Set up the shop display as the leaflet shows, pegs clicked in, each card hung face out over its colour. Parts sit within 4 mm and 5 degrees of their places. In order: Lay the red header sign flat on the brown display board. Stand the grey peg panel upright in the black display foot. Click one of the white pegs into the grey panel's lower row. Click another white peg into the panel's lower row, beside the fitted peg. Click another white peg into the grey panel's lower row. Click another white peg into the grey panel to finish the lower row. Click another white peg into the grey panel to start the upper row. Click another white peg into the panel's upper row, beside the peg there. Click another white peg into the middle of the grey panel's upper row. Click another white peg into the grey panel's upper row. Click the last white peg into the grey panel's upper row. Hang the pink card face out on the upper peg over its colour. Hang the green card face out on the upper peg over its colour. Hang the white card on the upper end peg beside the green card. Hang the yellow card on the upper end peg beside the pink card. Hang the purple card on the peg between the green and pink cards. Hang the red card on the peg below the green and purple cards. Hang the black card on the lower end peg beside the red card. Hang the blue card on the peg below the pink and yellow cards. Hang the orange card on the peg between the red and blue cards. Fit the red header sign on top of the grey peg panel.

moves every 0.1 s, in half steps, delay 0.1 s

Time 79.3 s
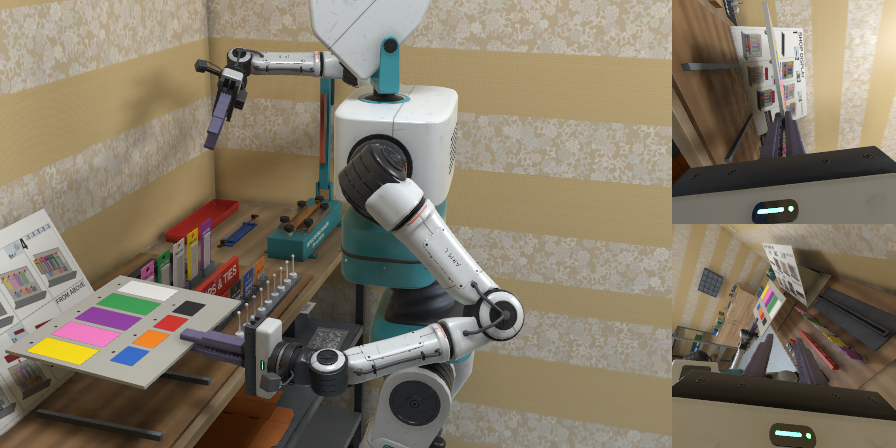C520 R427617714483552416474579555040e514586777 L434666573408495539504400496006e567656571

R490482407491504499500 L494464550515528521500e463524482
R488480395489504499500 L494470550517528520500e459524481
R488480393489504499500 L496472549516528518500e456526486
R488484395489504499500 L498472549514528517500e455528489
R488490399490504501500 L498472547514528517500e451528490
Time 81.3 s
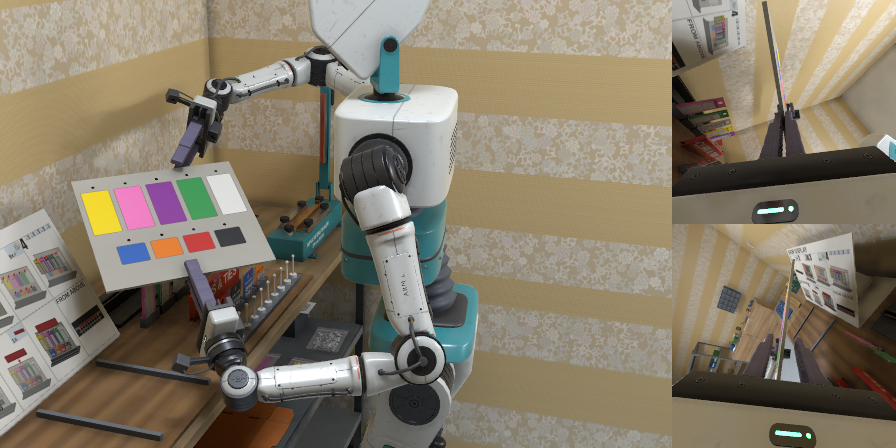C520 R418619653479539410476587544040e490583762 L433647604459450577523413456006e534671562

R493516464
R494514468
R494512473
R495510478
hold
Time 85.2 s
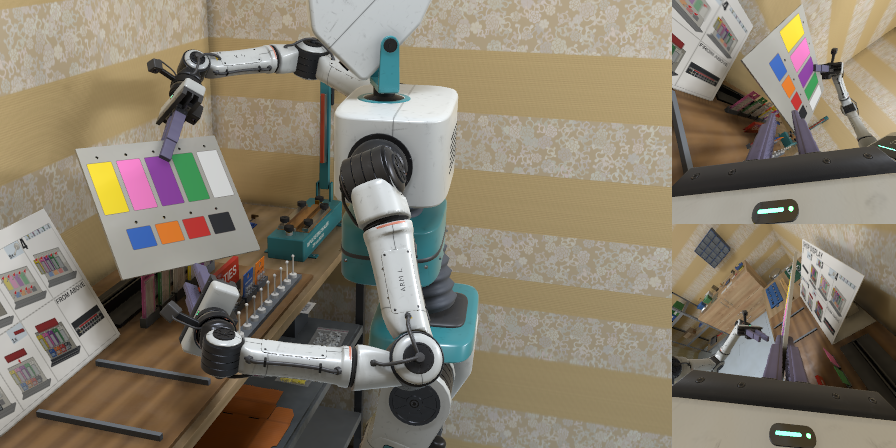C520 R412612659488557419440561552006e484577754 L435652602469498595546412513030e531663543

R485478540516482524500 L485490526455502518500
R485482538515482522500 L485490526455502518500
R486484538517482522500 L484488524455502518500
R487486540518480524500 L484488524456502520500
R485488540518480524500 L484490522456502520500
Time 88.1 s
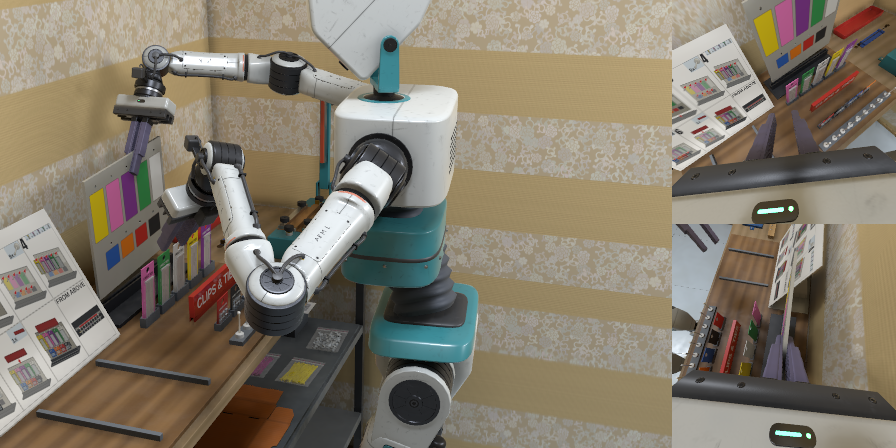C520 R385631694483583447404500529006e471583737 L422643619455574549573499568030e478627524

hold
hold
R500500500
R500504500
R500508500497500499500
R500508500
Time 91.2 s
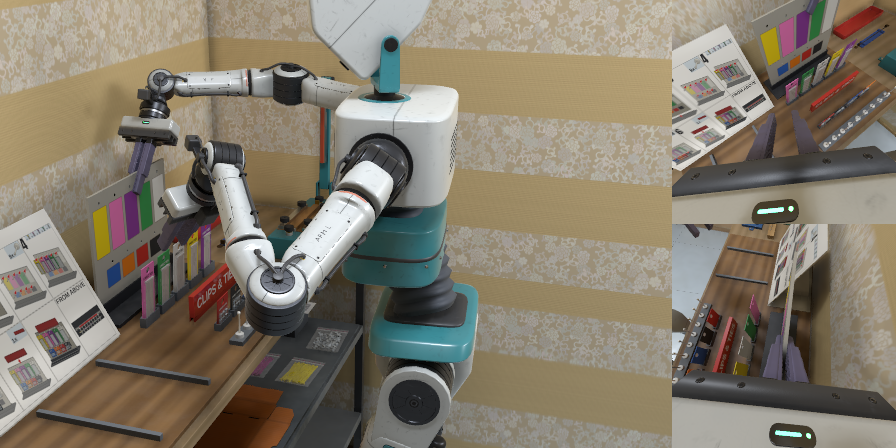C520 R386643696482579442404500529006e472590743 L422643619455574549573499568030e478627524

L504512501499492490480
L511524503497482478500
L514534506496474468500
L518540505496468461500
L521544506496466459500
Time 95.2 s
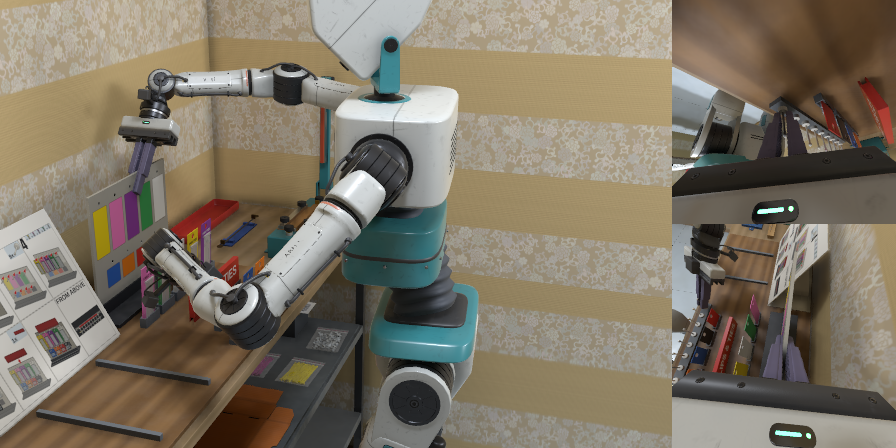C520 R386643696482579442404500529006e472590743 L452695634547580537438500579009e465646550

hold
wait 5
L500490500
L500470500
L498442501501502502500
L497416503
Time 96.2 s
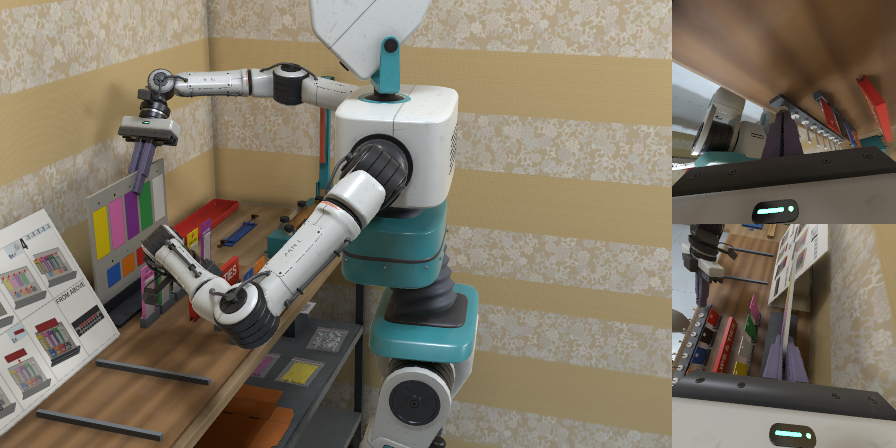C520 R386643696482579442404500529006e472590743 L452693634547580537438500579002e464646549

R501510502 L490404516499504509500
R501512502 L480404536498508521500
R501514502 L471410555498512534500
R501516504 L464414566498516540500e434434558
R501518504 L460416567497516543500e435420562
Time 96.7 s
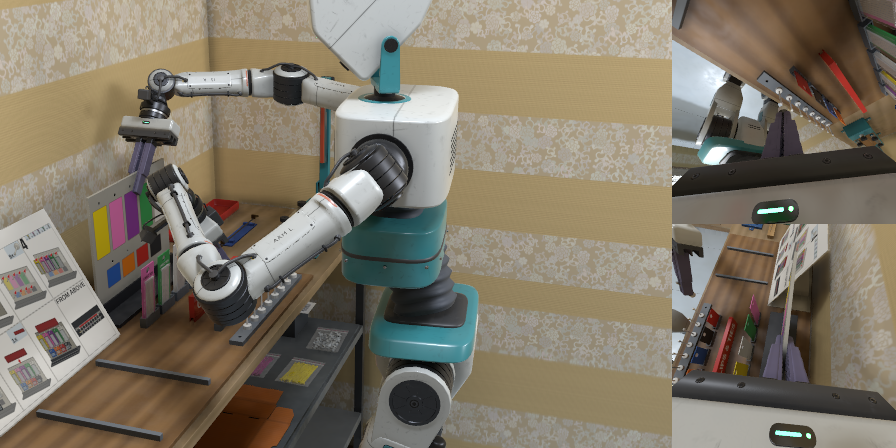C520 R386643696482579442404500529006e472590743 L448668641536587534444491582002e454637556

R499520504 L459414569497516545500e442408564
L457420572497516545500e453412571
L454430575498516547500e465424571
R501520504500500500500 L455448577498518549500
L453468577496518549500
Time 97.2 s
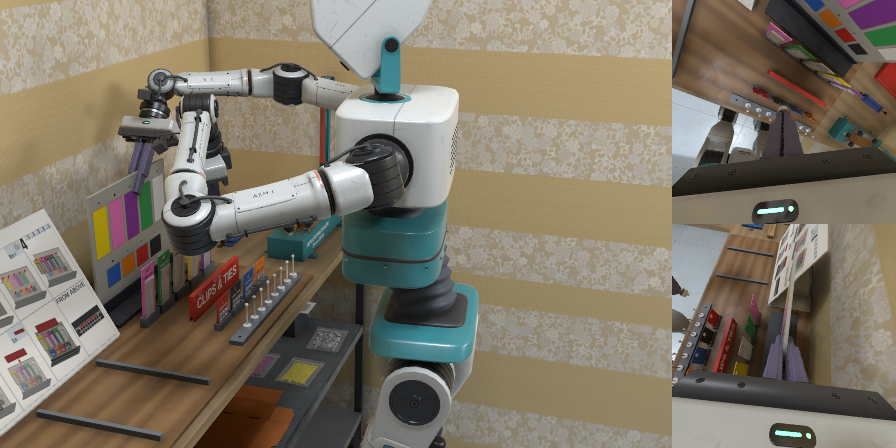C520 R386643696482579442404500529006e472591742 L437646660501596527465475590002e440614575

L453490579496518549500
L453508579498518549500
L453530579498518549500
L453550579499518551500
L454564581499518551500
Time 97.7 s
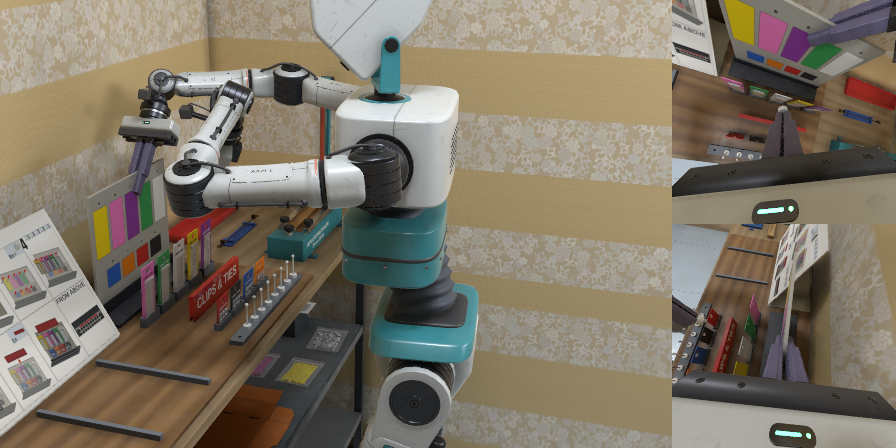C520 R386643695482579442404500529006e472590743 L425644682462589527495469595002e438607593

L456572581496518549500
L457576578498518547500
L454574575498518542500
L450568563499514532500
L444558549500508519500
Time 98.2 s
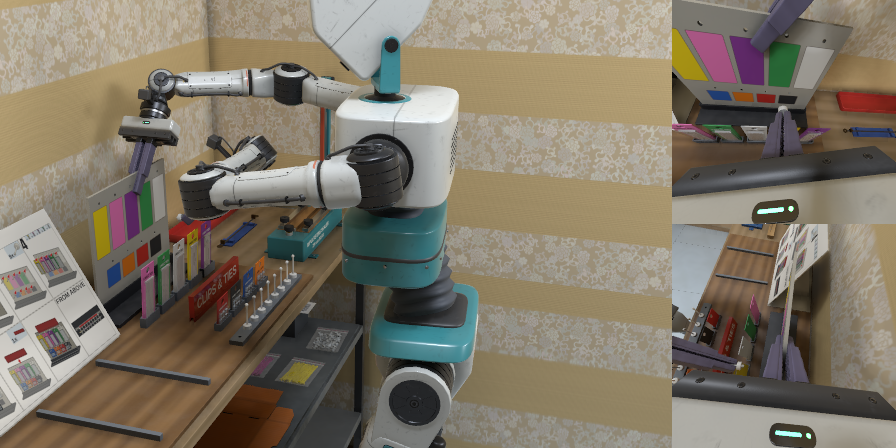C520 R386643695482579442404500529006e472590743 L412662703431565533523476594002e442615608

L445546534500504508500
L455536522
L470526511
L487516504
hold
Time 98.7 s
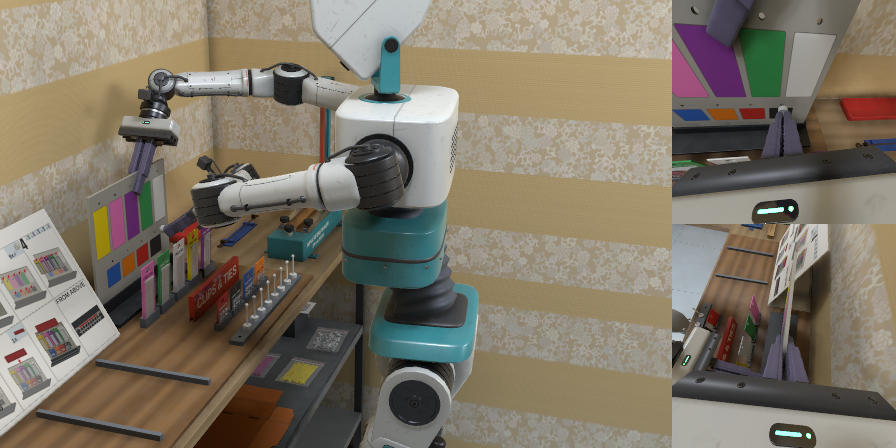C520 R386643696482579442404500529006e472590743 L400672712427558536529479593002e445621614

hold
hold
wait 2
L496504501
hold
hold
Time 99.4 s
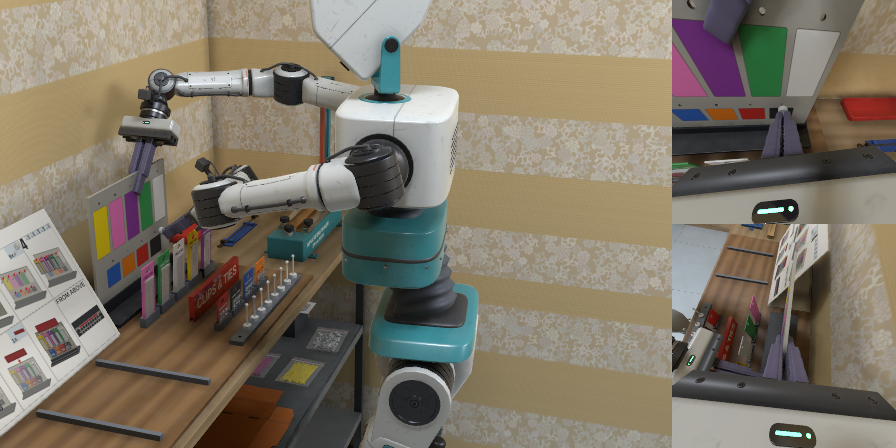C520 R386643696482579442404500529006e472590743 L400673712427558536529479593002e445621614

hold
L492506502
L487510504
L487508504
R501522504499502498500 L489504504
L492504502
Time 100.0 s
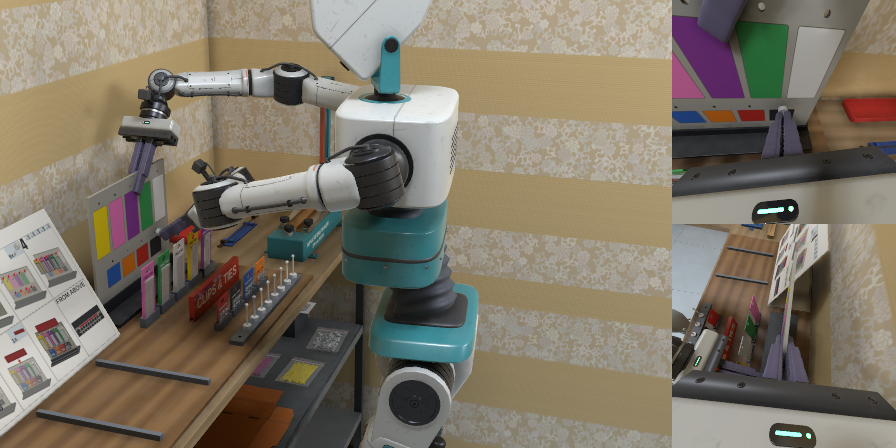C520 R386643696482579442404500529006e472590743 L398674713427558536529479593002e446622615

L494508502e500496506
L494510502498498501500
R501522504499502496500 L494510502
R501524504498504494500 L492504500500500500500
R505524503498506494500e500500506 L487500500500500500500
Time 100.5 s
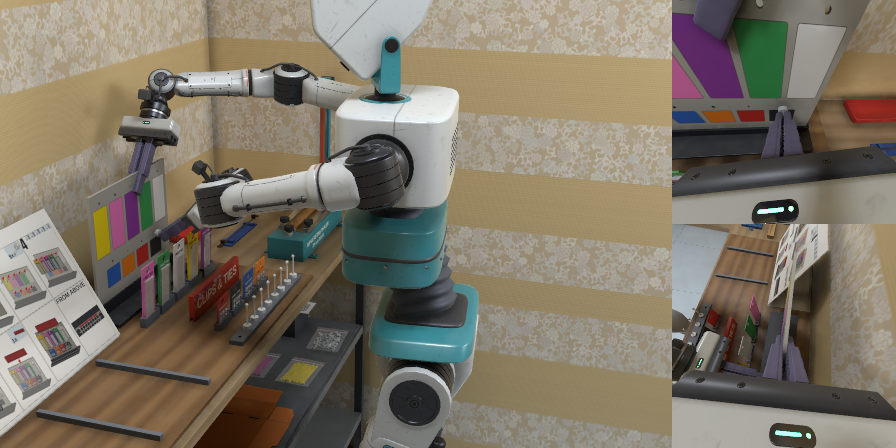C520 R386643696482579442404500529006e472591743 L397675713426558535528479594002e446621616

R508526500497508490500 L479496498501498502500
R510530499498512486500 L470494497499498504500
R510530499 L463492497
R510530499498506488500 L463490497501496504500
hold
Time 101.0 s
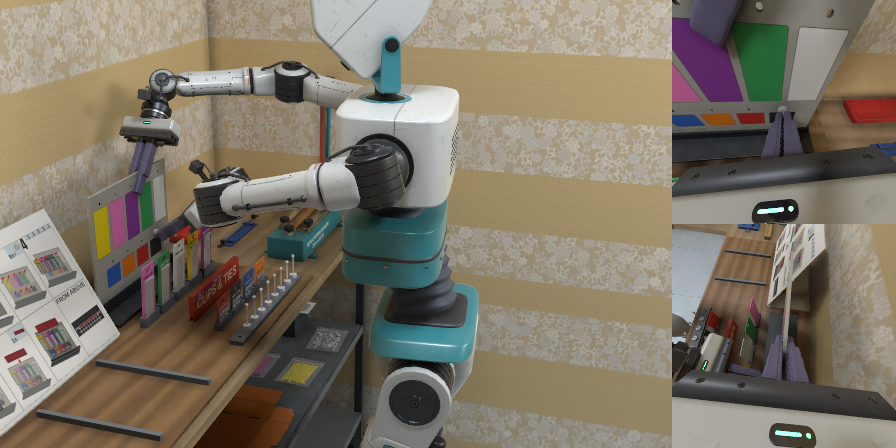C520 R386643695481579442405502532007e473589743 L396675713427559536529479593002e446621615

R510530499 L470494497
R505526503501498496500 L485498498499498504500
R501522504503494501500 L500502500500500500500
R499520504503496501500 L502502499
L504502499
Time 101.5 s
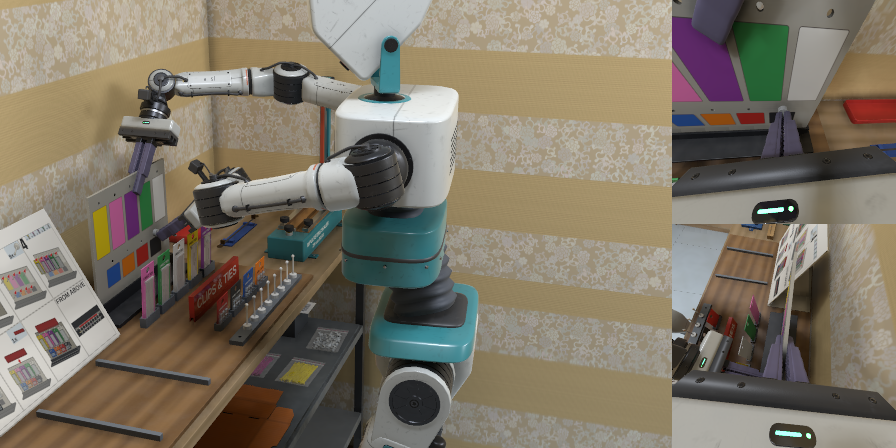C520 R386643696482579442404500529006e472590743 L396675713427559536529479593002e446621615

hold
hold
L498502501500500500500
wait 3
L500502500500500500510
L500502500500500500507
hold
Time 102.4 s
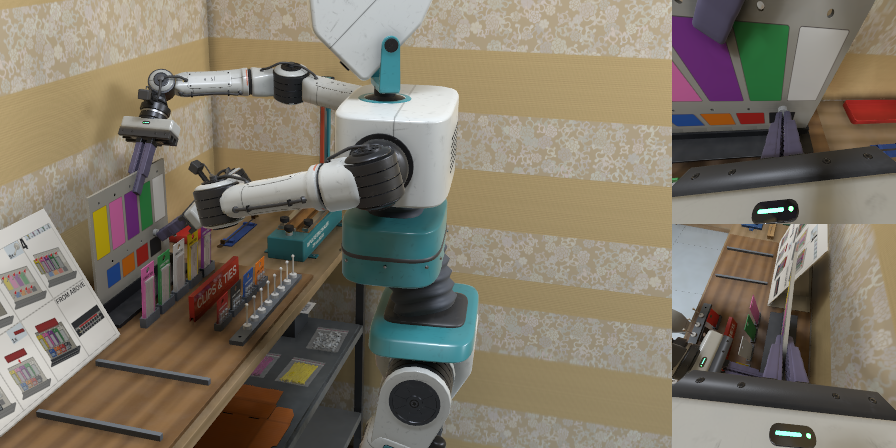C520 R386643696482579442404500529006e472590743 L396675713427558536529479593002e446622615

hold
hold
hold
hold
hold
L506496498
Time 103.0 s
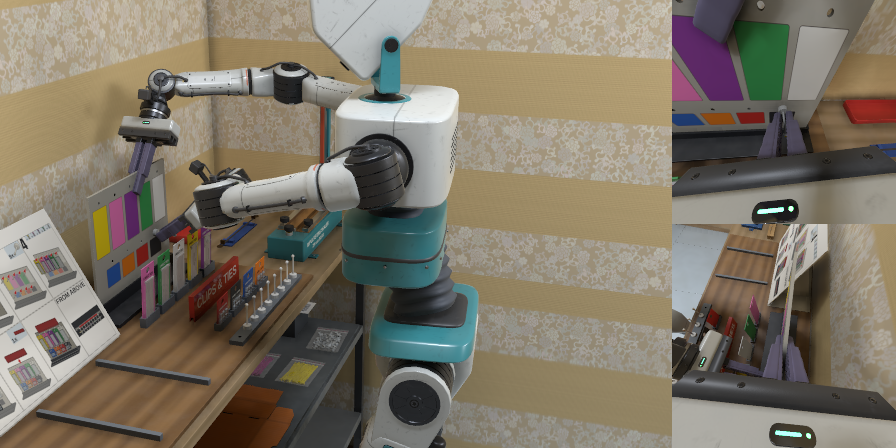C520 R386643696482579442404500529006e472590743 L396675713427558536529479593009e446622615

L524484489499498498500
L540468479
L551450476
L555446468500498494500e484470474
L554462450500492479500
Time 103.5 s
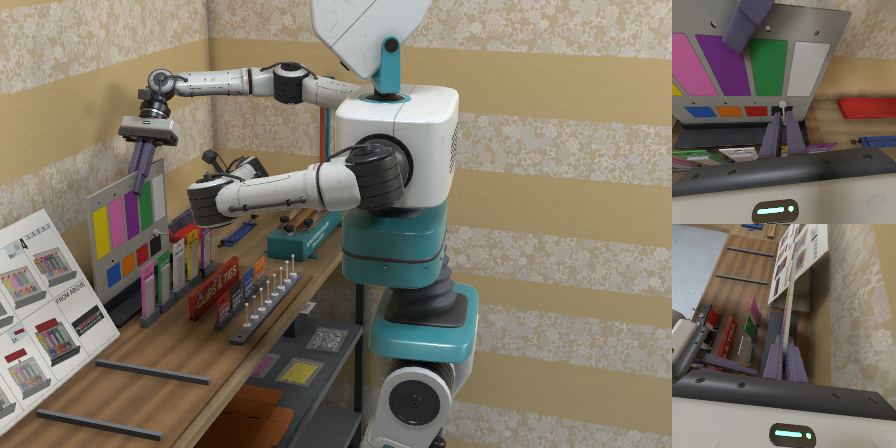C520 R386643696482579442404500529006e472590743 L406666708427559536528478593009e444620611

L547484435500488466500
L541504429502484458500
L536516428504482451500
L536520428503482449500e492508442
L538520427504482451500
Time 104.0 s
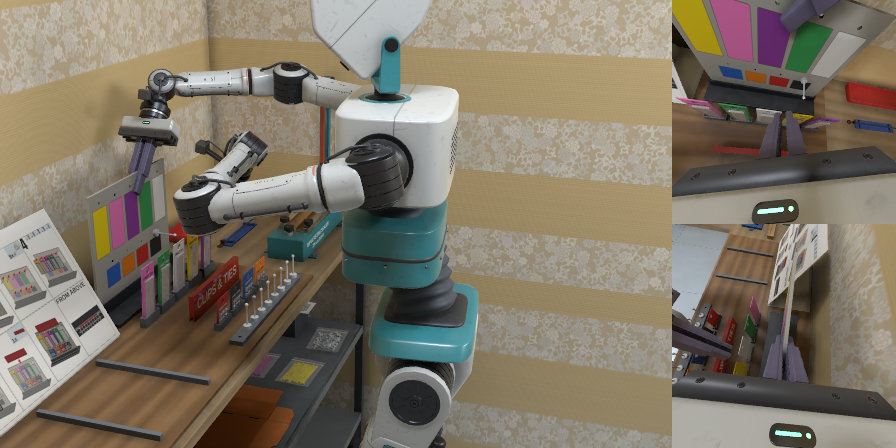C520 R386643696482579442404500529006e472590743 L418664690448580529507470595009e440618599

L538522427504482451500
L538524427503482449500
L539526429503482449500
L539526429502482451500
L539528429502482451500
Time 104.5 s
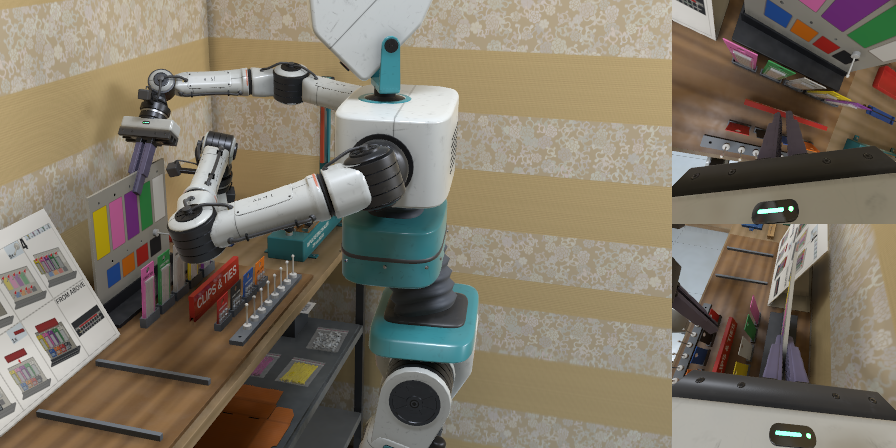C520 R386643696482579442404500529006e472590743 L429670671485595527477470593009e441623581

L540530431504482451500
L540532431504482451500
L540534431504482451500
L538534432502482451500
L539534436502484453500
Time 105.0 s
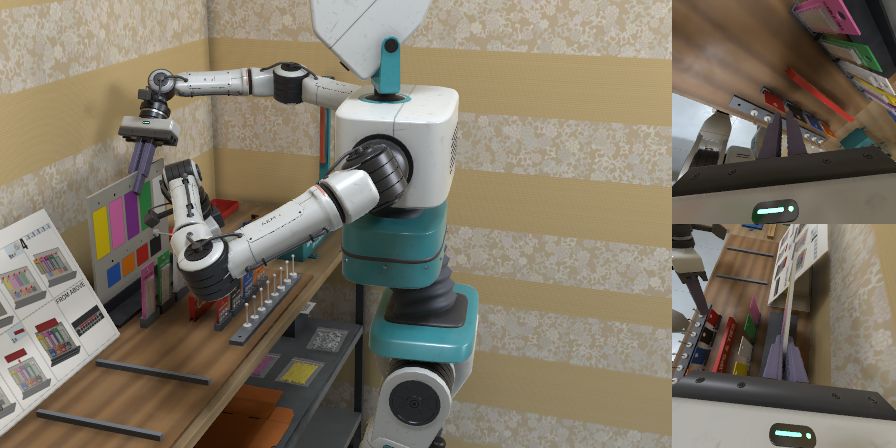C520 R386643696482579442404500529006e472590743 L441678651523592531450484585009e448632563

L541540443503484455500
L542546460503488461500e534520460
L539554490502494479500
L533558513500498492500
L527548519
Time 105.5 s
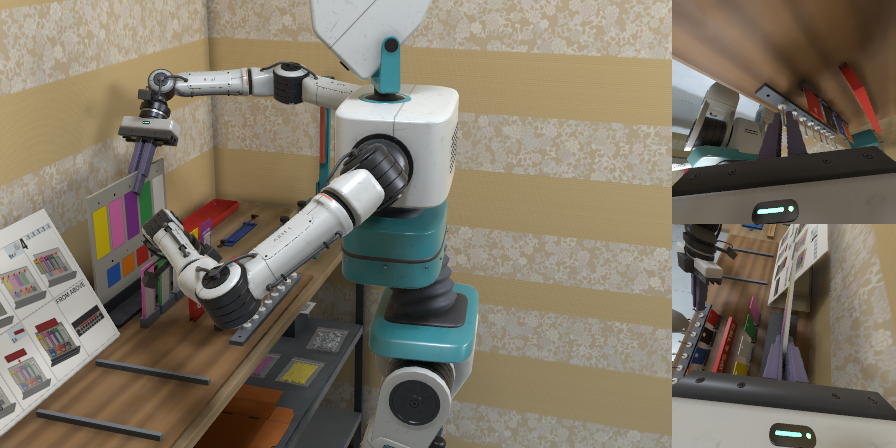C520 R386643696482579442404500529006e472590743 L452690642547580537439499579009e457638551

L514534512
L506516505
L501506502
hold
hold
L501506502500500500491
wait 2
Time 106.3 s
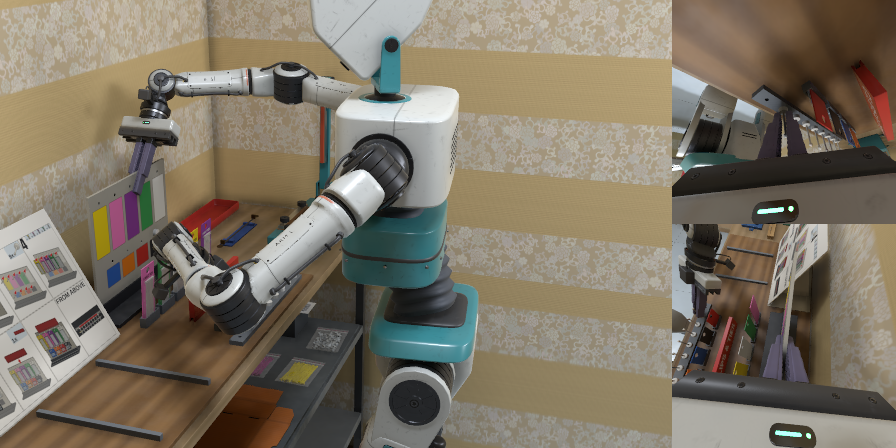C520 R386643696482579442404500529006e472590743 L455696644547580537439499579009e459642553

hold
hold
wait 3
L501498502
L501478502
L499448503
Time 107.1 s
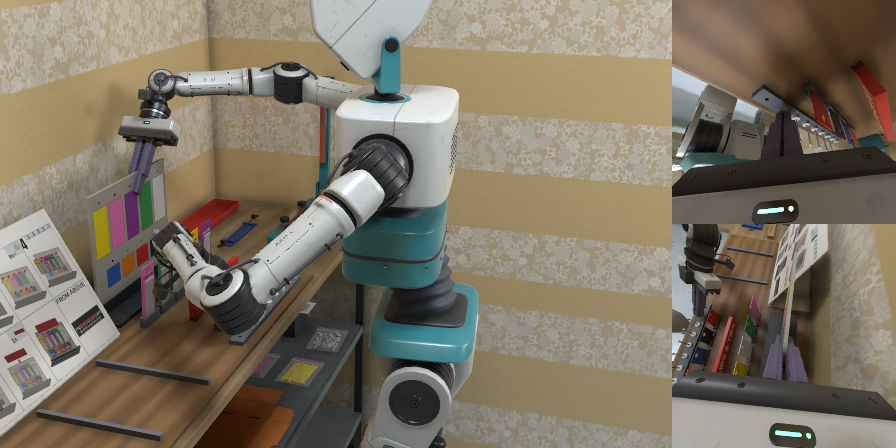C520 R386643696482579442404500529006e472590743 L455695644547580537439500579002e459642553

L495420504499500503500
L486412510497504509500
L472420525495512525500
L460432540492520536500
L453444546490522543500
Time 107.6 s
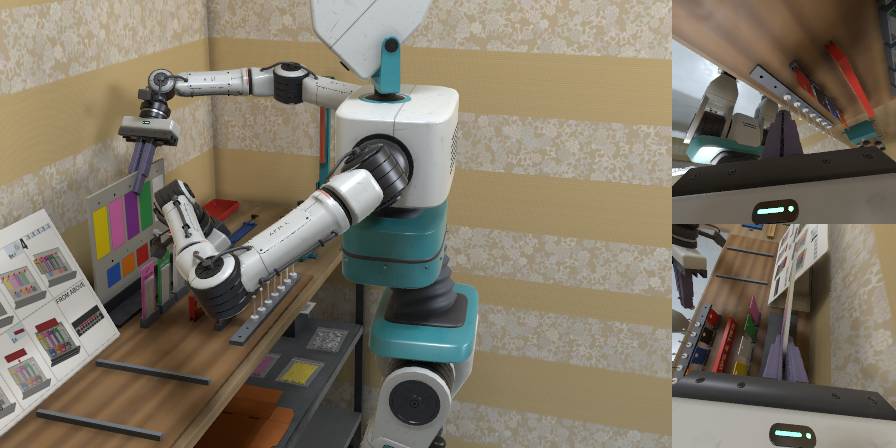C520 R386643696482579442404500529006e472590743 L452676646541585534442495581002e452634556

L450450549491522547500
L448452549494522548500
L448450549493522546500
L448450549491522547500
L448450549491520547500
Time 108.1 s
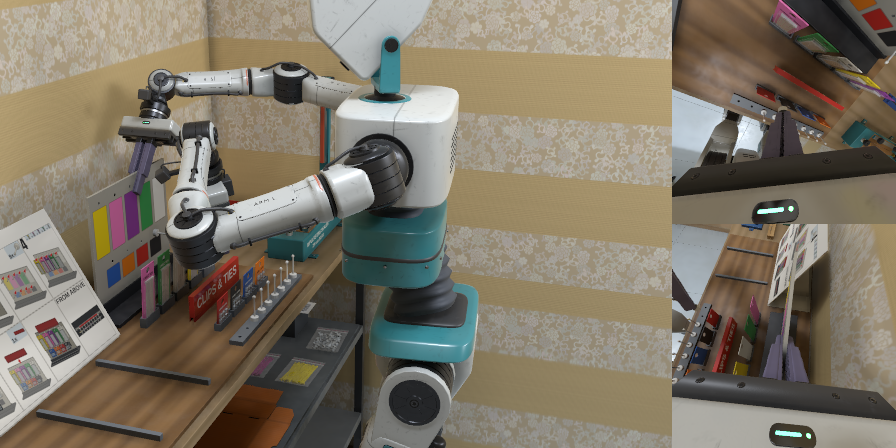C520 R386643696482579442404500529006e472590743 L439661659507597521466482592002e441621575

L447448552491520547500
L447452552491522547500
L449466551491522547500e496454547
L449484551493522546500e499466538
L449502553493522546500e502480535
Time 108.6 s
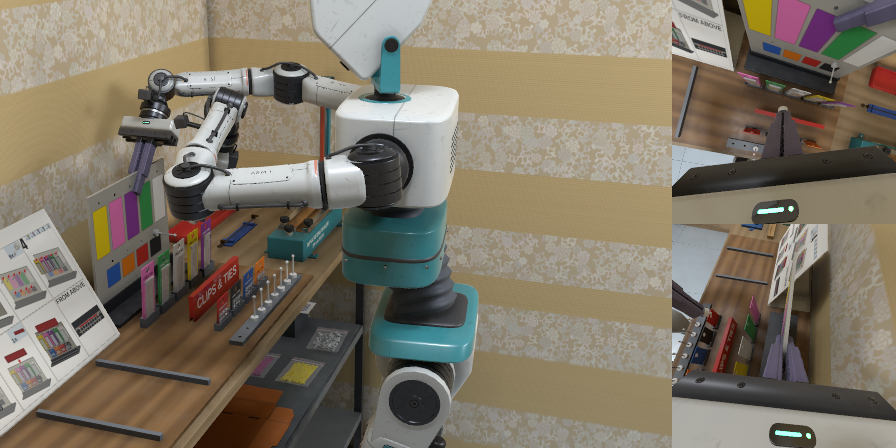C520 R386643696482579442404500529006e472590743 L425648673467593515494482598002e438606591

L449526553493522546500
L450552555491522547500
L449572553493522546500
L449578551494520542500
L447574544495516533500
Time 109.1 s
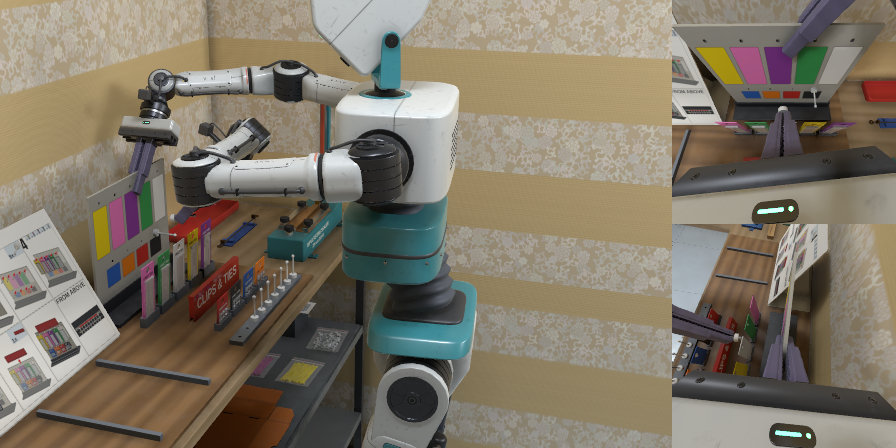C520 R386643696482579442404500529006e472589743 L412657688434572519520493598002e439607602

L442566537498510520500e508526525
L443554526499506509500
L451536517
L466524511
L482514503
